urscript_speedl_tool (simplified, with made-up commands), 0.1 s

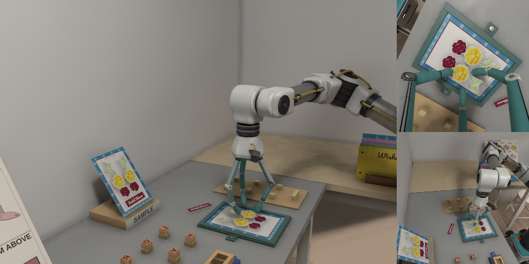R 124 430 868, 0 100 0, -91 0 42, 44, tips 0 -30 200, 24 14 199, -24 14 199. Base. Camera 464, 0 24 97, 100 1 0

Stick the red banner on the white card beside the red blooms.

speedl(in_tool([-0.012, 0.086, -0.023, -0.02, 0.00, -1.68]), a=5)
rq_move(192)
set_thumb([0.000, 0.000, 0.000])
set_index([0.000, 0.000, 0.000])
set_middle([0.000, 0.000, 0.000])
set_base([0.000, 0.000, 0.00])
